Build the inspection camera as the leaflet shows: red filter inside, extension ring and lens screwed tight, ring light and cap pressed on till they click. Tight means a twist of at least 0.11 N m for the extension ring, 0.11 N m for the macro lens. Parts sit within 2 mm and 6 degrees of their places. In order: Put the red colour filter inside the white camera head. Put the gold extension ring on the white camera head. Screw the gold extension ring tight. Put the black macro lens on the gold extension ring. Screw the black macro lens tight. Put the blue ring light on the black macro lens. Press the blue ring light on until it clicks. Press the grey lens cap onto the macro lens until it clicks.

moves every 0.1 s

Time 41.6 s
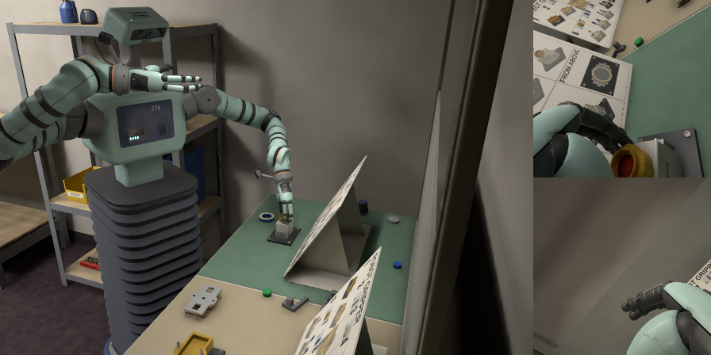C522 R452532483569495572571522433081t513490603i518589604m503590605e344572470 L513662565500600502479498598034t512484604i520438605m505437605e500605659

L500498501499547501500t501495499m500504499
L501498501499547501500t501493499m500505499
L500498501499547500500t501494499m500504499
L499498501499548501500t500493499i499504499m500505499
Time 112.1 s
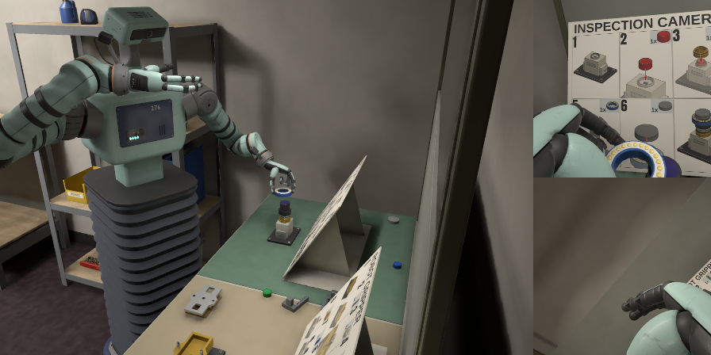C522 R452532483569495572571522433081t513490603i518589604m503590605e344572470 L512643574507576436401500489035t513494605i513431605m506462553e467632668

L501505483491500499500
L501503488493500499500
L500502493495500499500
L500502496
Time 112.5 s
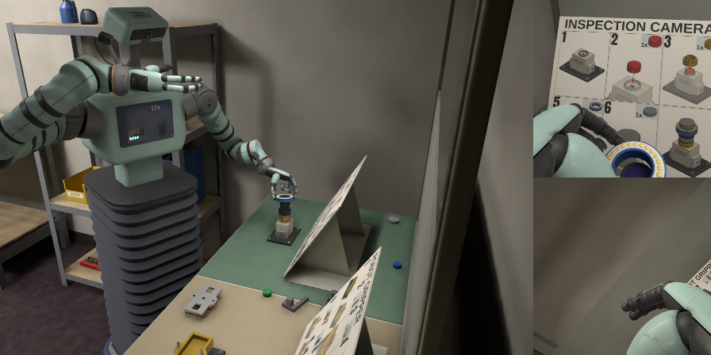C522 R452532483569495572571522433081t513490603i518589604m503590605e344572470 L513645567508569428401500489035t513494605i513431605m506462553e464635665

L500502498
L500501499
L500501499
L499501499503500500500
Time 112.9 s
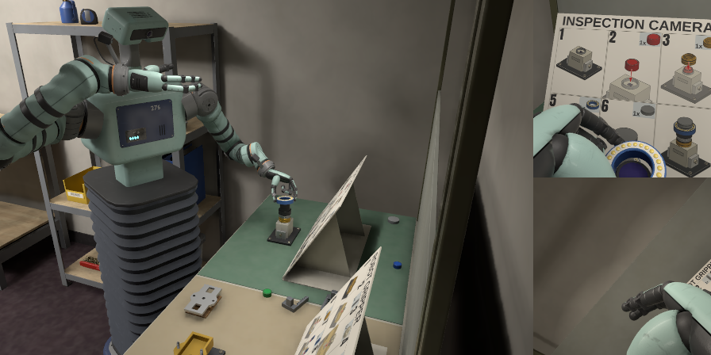C522 R452532483569495572571522433081t513490603i518589604m503590605e344572470 L513646566508568427401500489035t513494605i513431605m506462553e464636664

L499500499507500501500e510500493
L499500499509500501500
L500500499509500501500
L499502499508500501500
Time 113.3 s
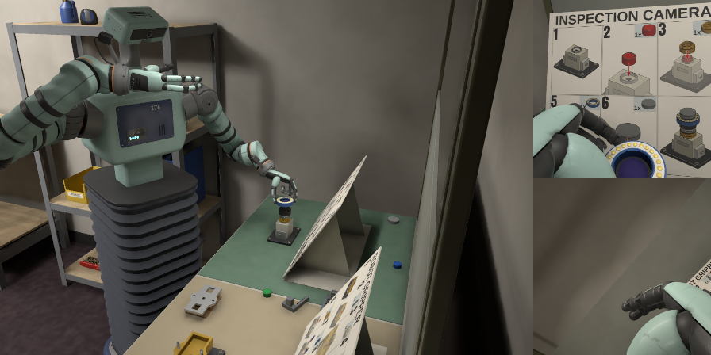C522 R452532483569495572571522433081t513490603i518589604m503590605e344572470 L513647566507576436401500489035t513494605i513431605m506462553e468636661

L499503500506500500500
L499503501503500500500
L499503501
hold
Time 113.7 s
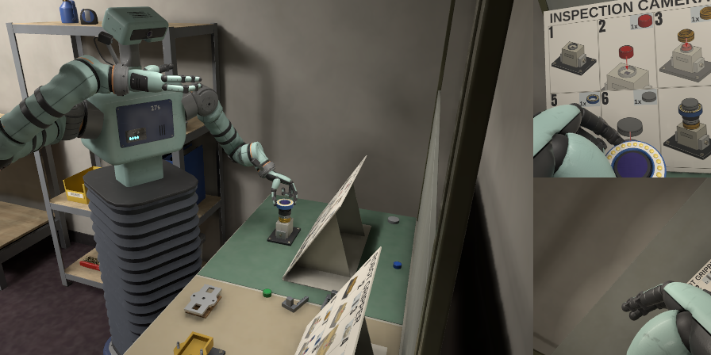C522 R452532483569495572571522433081t513490603i518589604m503590605e344572470 L513650566507580441401500489035t513494605i513431605m506462553e469637659

hold
L499499500
hold
Lt501487499i501513499
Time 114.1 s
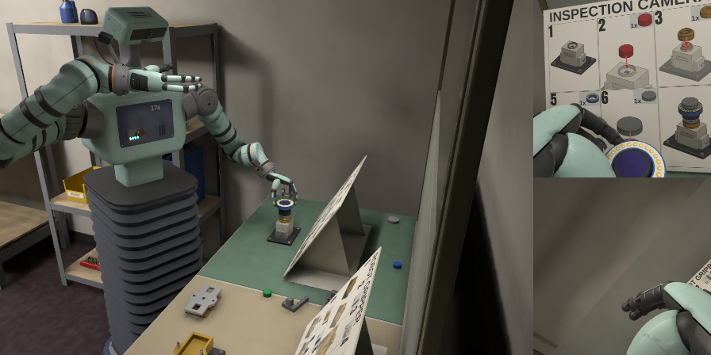C522 R452532483569495572571522433081t513490603i518589604m503590605e344572470 L513650566507580440401501489035t513494605i513431605m506462553e468637659

Lt500496500i500504500
Lt500501500i500499500
Lt500501500i500499500
L500499501t500502500i500499500
Lt500502500i500498500
Lt500506500i500494500m500500501
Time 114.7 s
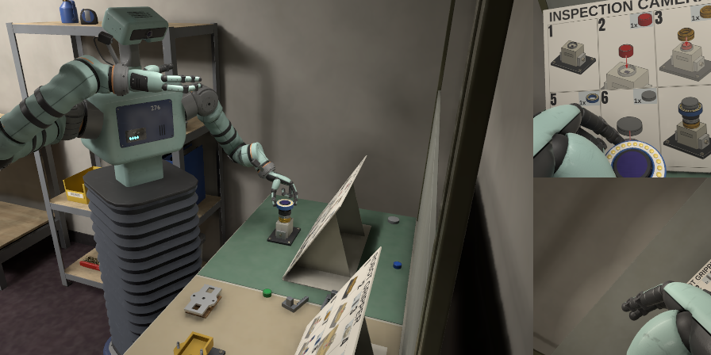C522 R452532483569495572571522433081t513490603i518589604m503590605e344572470 L513650566507580440401500489039t513497605i513428606m506462553e468637659

Li500493500m500501505
Lt500503500m500501506
Lt500499500m500501506
L499498501m500500504
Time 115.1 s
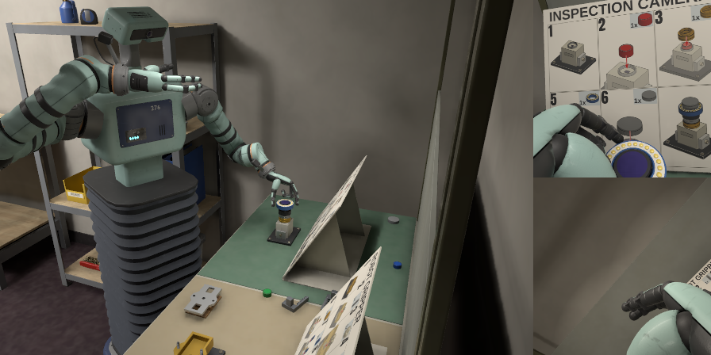C522 R452532483569495572571522433081t513490603i518589604m503590605e344572470 L513650566507580440401500489046t513501605i513422606m506464559e468637659

L499494500m500500503
L498491500i500502500
L498489500t500498500
L498489501t500485500i501516500m500500499
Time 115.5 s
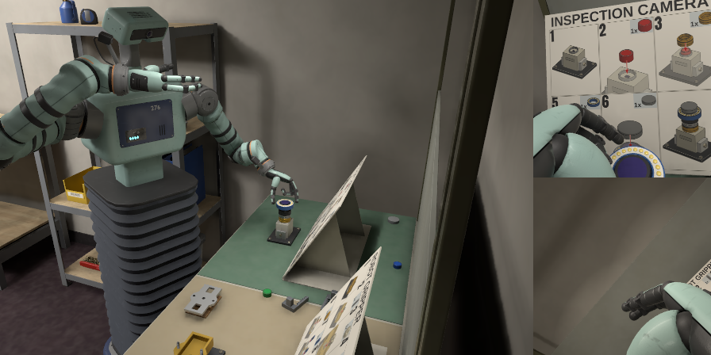C522 R452532483569495572571522433081t513490603i518589604m503590605e344572470 L513647566507580440401500489044t513500605i513423606m506464562e469637658

L499493501t500498500i500501500m500500501
Lt500488499i500513499m500500499
Lt500505499i500493499m500500501
Lt500503499i500499499
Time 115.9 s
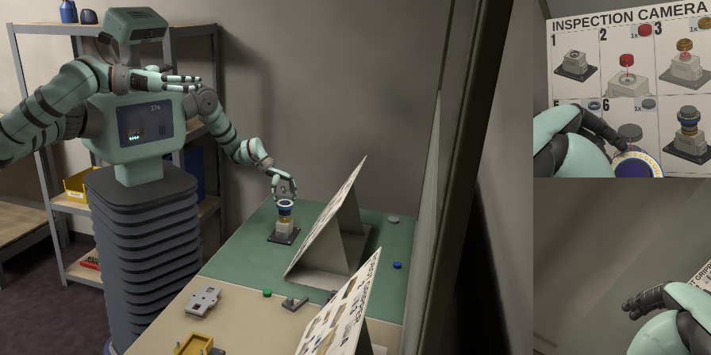C522 R452532483569495572571522433081t513490603i518589604m503590605e344572470 L513646566507580440401500489029t513490605i513433605m506464562e469637657

Lt500499500i500502500
Li500505500
Lt500495500i500505500
Lt500495500
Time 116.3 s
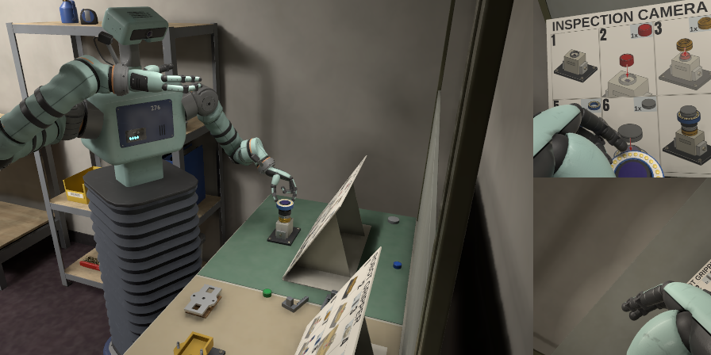C522 R452532483569495572571522433081t513490603i518589604m503590605e344572470 L513646566507580440401500489029t513490605i513434605m506464562e469637657

Lt500496500i500505500
Lt501483497i502517497m500500498
Lt500498500i500502500m499500500
Lt499503500i499495500
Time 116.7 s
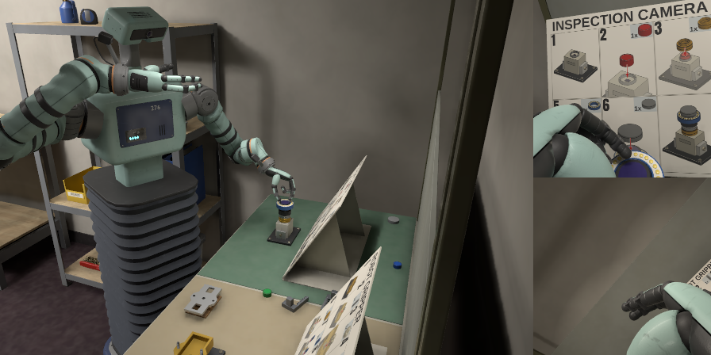C522 R452532483569495572571522433081t513490603i518589604m503590605e344572470 L513646566507580440401500489012t514479604i514445604m505464562e469637657

L499501501t499507501m500500501
L499503501
L499503500
L499503500e502498502
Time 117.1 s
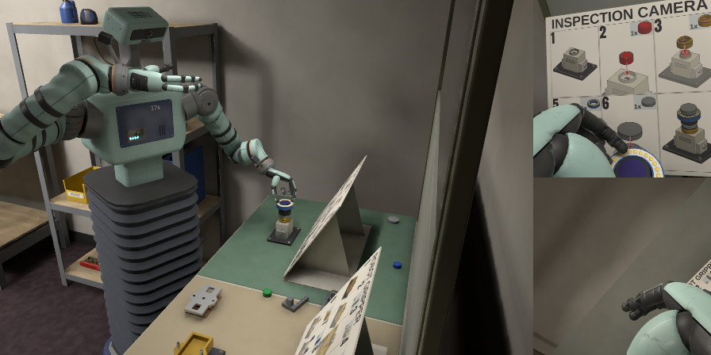C522 R452532483569495572571522433081t513490603i518589604m503590605e344572470 L513647566507580440401500489023t513486604i513436605m505464562e469637658

L499505501t500501500i500499501
L500506501
L500507500
L500507500t498502500
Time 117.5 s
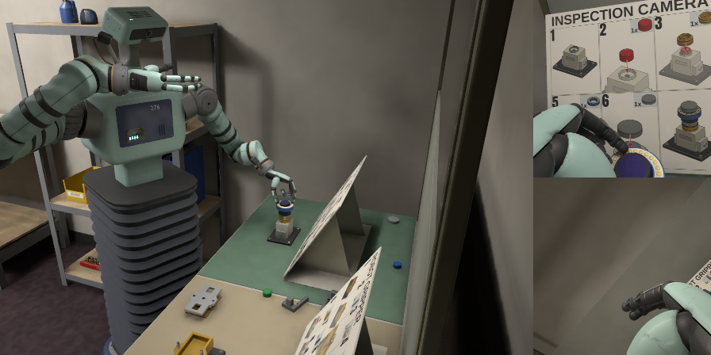C522 R451532483569495572571522433081t513490603i518589604m503590605e344572470 L513648566507580440401501489023t515485604i513436606m505464562e469637659

L500508500
L500509499t496502500
L501510499
L501509499
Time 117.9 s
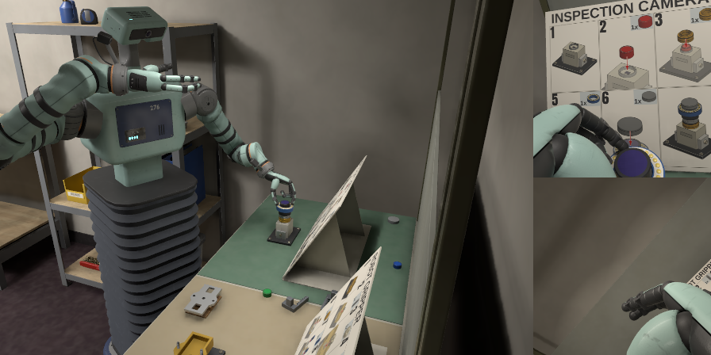C522 R451532483569495572571522433081t513490603i518589604m503590605e344572470 L513649566508580440401501489024t514486604i514435606m505464562e468637659

Lt496501501i498499500
L500507499t495504500i497496499
L501502499t495506500i497495499
L501496499i497496500
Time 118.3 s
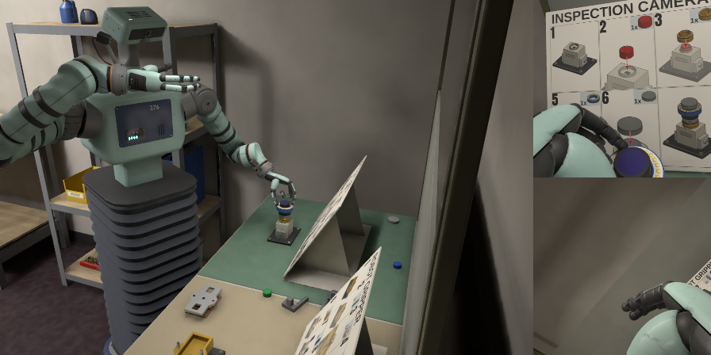C522 R451532483569495572571522433081t513490603i518589604m503590605e344572470 L512649566508580440401501489024t513486604i513434605m505464562e468637659

L501490499t496512499i498491500
L500485500i499492500
L498489502t502503500i501497500
Lt503499500
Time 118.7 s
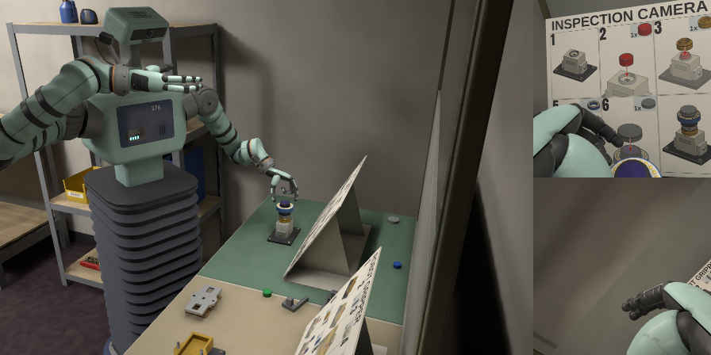C522 R452532483569495572571522433081t513490603i518589604m503590605e344572470 L513646566507580440401500489039t510497604i511426605m505464562e469637657

L499498501t503497501i502502501
Li501501500
hold
hold
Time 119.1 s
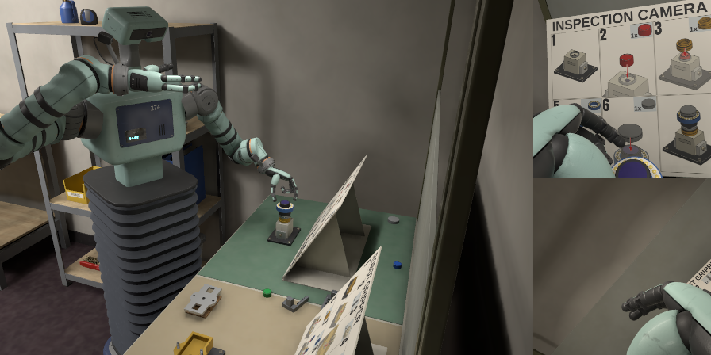C522 R452532483569495572571522433081t513490603i518589604m503590605e344572470 L513646566507580440401500489036t513494605i513427605m505464562e469637657

L502489502499502500500t500503500i500497500e509494504
L506478506498504500500
L517474514499504500500
L528474521499503500500
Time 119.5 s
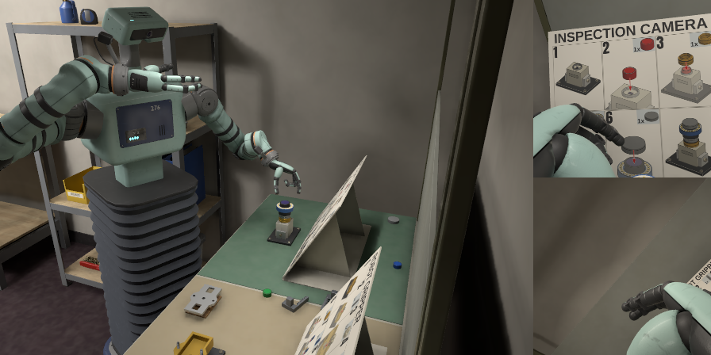C522 R451532483569495572571522433081t513490603i518589604m503590605e344572470 L517638569504579439400500493039t513496605i513425605m505464562e474633661

L536477526499501500500
L540481530500498500500
L542483531500496500500
L543486531500496499500
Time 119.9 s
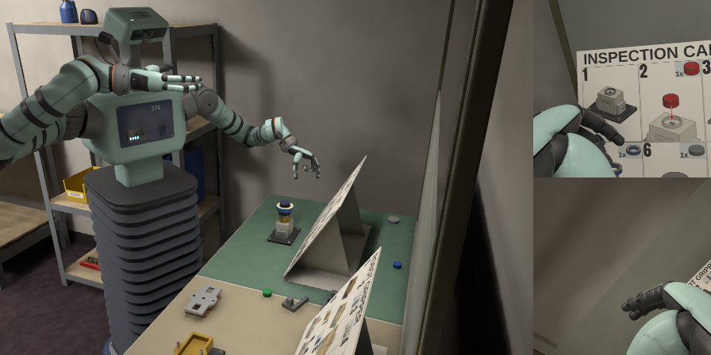C522 R452532483569495572571522433081t513490603i518589604m503590605e344572470 L534630581505579439400499492040t513497605i513425605m505464562e479622670

L543488531500495499500
L544489529500495499500
L545491527500495499500
L546493524499495499500
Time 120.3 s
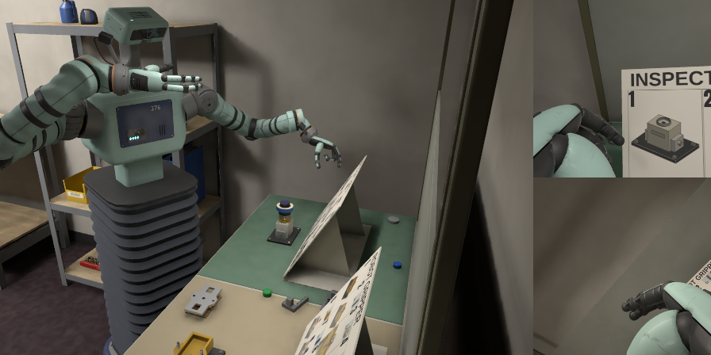C522 R452532483569495572571522433081t513490603i518589604m503590605e344572470 L554626594509578439401500485040t513497605i513425605m505464562e483616673

L547496521499496499500
L549498517500496500500
L551500514500496500500
L552500511500497499500
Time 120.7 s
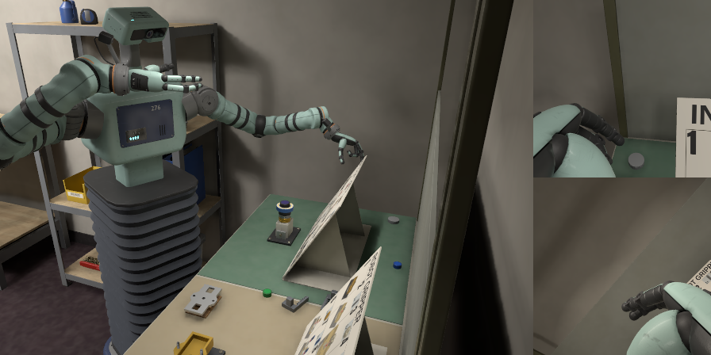C522 R452532483569495572571522433081t513490603i518589604m503590605e344572470 L576625601512578438402499480040t513497605i513425605m505464562e491611667

L552502509500496499500
L551502508500495499500
L547502506500495499500
L542502504500495498500
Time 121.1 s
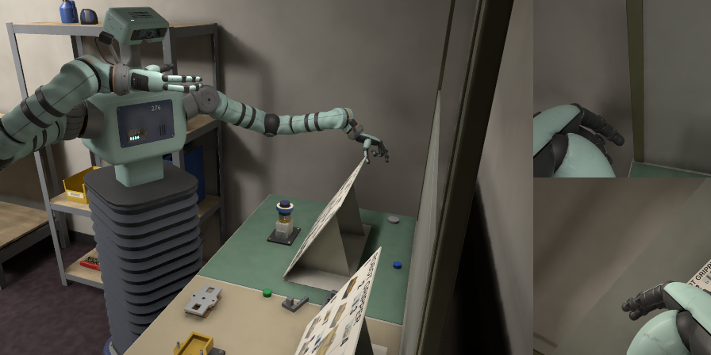C522 R452532483569496572571522433081t513490603i518589604m503590605e344572470 L599626605515577438403498475040t513497605i513425605m505464562e502607654

L532501503500495498500
L522501502501495499500
L511500500501497499500
L502499499
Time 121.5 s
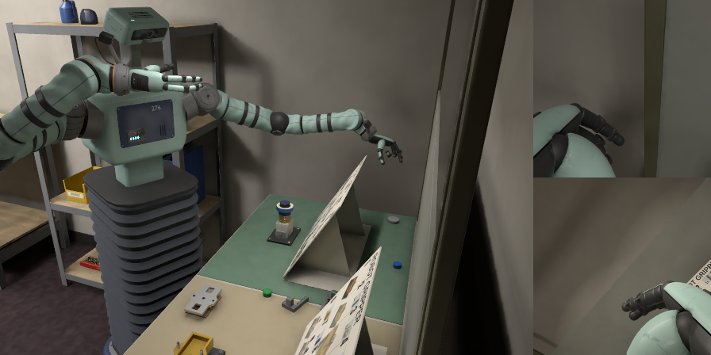C522 R452532483569495572571522433081t513490603i518589604m503590605e344572470 L611627607519576438405499470040t513497605i513425605m505464562e508602643

hold
hold
hold
hold
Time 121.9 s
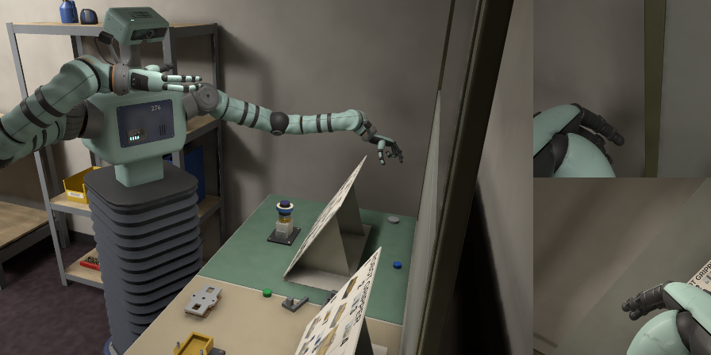C522 R452532483569496572571522433081t513490603i518589604m503590605e344572470 L611627606520577439405500470040t513497605i513425605m505464562e508602643

L498498499
hold
L498497499
hold
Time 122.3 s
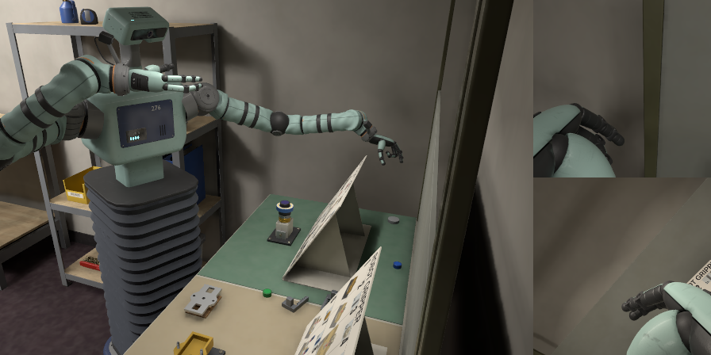C522 R452532483569495572571522433081t513490603i518589604m503590605e344572470 L611627606520577439405500470040t513497605i513425605m505464562e508602643

L498498500
hold
R498501500 L498500500
R498506500e501507499 L498504500e501507498
R499512499e501513498 L498511500e501515498
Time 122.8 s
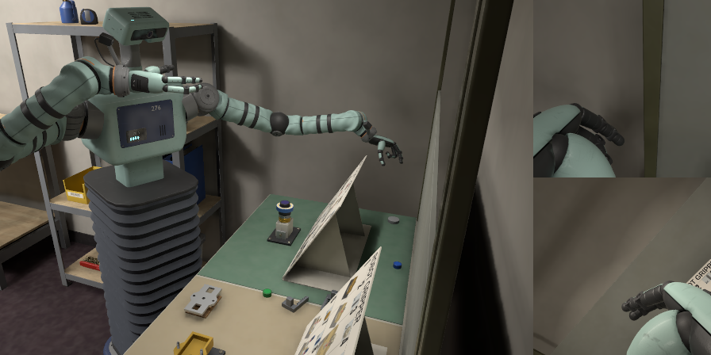C522 R452533483569496572571522433081t513490603i518589604m503590605e344573470 L610628606520577439405500470040t513497605i513425605m505464562e508603643

R499518499e501519497 L499518500e501521498
R499522499e500522497 L499522500e501523498
R499521500e500521497 L499521500e501522499
R498518500500500500500e501518497 L499517500500500500500e502521500
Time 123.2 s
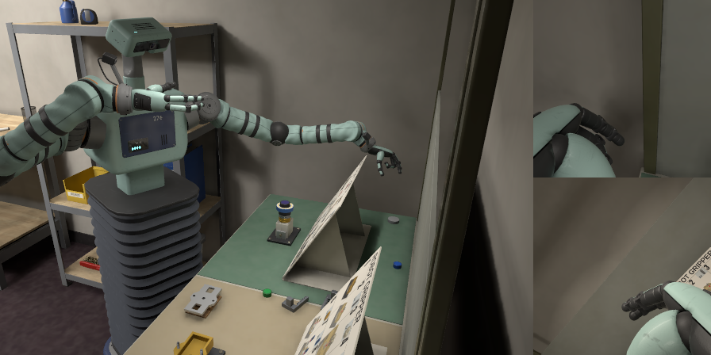C522 R452543482569495572571522433081t513490603i518589604m503590605e344582469 L611639606519577439405500470040t513497605i513425605m505464562e508613643

R498519500e501520496 L498517500e502523500
R498520500e502522496 L498518500e502524500
R498519500e502521496 L498519500e502523500
R498517500e502520496 L498517500501500500500e502521501
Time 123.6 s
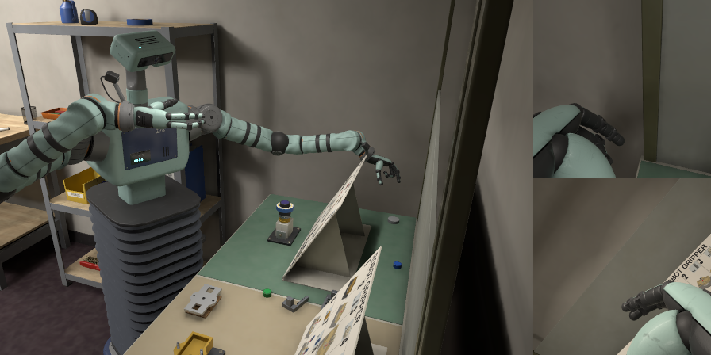C522 R452553482569496572571523433081t513490603i518589604m503590605e343591467 L611648606519577439405500470040t513497605i513425605m505464562e508624643

R498517501e502519496 L499516501e502521501
R498518501e502520495 L499517500e502523501
R498520500e502523495 L498520500e502525501
R498520500e502523495 L498519500e501524501
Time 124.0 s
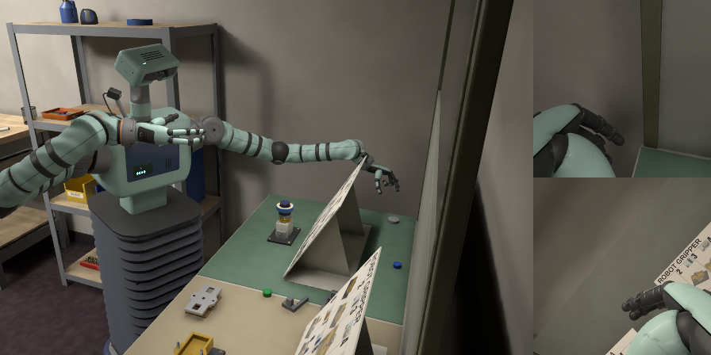C522 R452562482569496572571523433081t513490603i518589604m503590605e344600465 L611657606519577440405500470040t513497605i513425605m505464562e509634645

R498517501e502520495 L499516500e502522501
R498516502e502520495 L498515501499500500500e502522502
R497515502e503520494 L498514501e502521503
R497509502e503516495 L498508500e502518503
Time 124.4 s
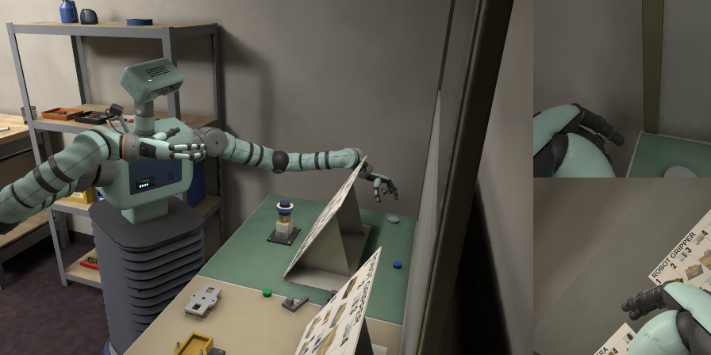C522 R452570483569496572571523433081t513490603i518589604m503590605e344609463 L610665606519577439405500470040t513497605i513425605m505464562e509643646

R497502502e503508497 Le502510501
R497498502 L498497501500500499500
hold
hold
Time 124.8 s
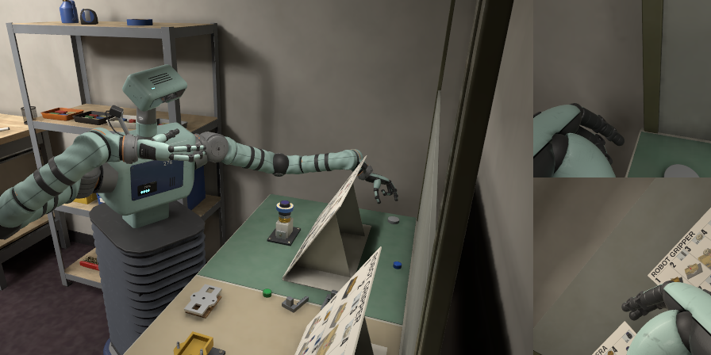C522 R452570483569496572571523433081t513490603i518589604m503590605e344610462 L610665606520577439405500470040t513497605i513425605m505464562e509646647

hold
L501505491i500501500
R499500499 L502510483t500498500i500504500
L502513480t500493500i500509500m500500498
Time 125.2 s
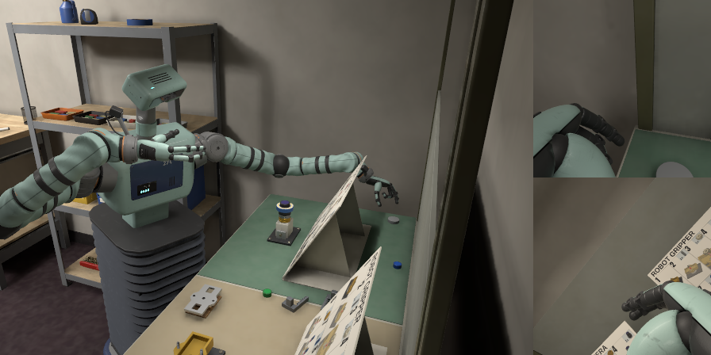C522 R452570483569496572571523433081t513490603i518589604m503590605e344610462 L611668602520577439405500470039t513496605i513426605m505464562e510647645

L501515479t500499500i500502500m500499500
L502514481t500499500i500502500
L502514485i500498500m500500501
L501511489t500499500
